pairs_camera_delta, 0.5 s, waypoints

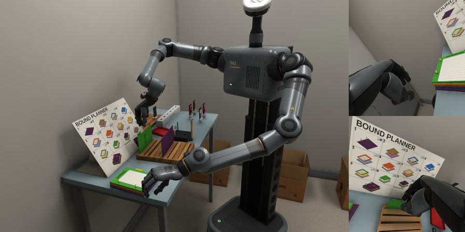R -165 39 1192, 3 99 16, -74 -8 67, 6, tips 17 36 124, 25 58 125, 6 58 125, -13 40 67. L -85 279 864, -46 84 27, 85 33 41, 26, tips 17 -26 124, 25 -68 125, 6 -68 125, -14 -68 121. Base. Camera 639, -5 -93 -35

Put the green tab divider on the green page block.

R: position x=-2 y=+2 z=+54 rotation rx=+12.6 ry=-23.4 rz=-2.9 grip=+1 thumb thumb_x=+0 thumb_y=+0 thumb_z=+0 index index_x=+0 index_y=+0 index_z=+0 middle middle_x=+0 middle_y=+0 middle_z=+0 ring ring_x=+0 ring_y=+0 ring_z=+0 | L: grip=-1 thumb thumb_x=+0 thumb_y=+0 thumb_z=+0 index index_x=+0 index_y=+0 index_z=+0 middle middle_x=+0 middle_y=+0 middle_z=+0 ring ring_x=+0 ring_y=+0 ring_z=+0 | base forward=+0 left=+0 turn_left=+0.0
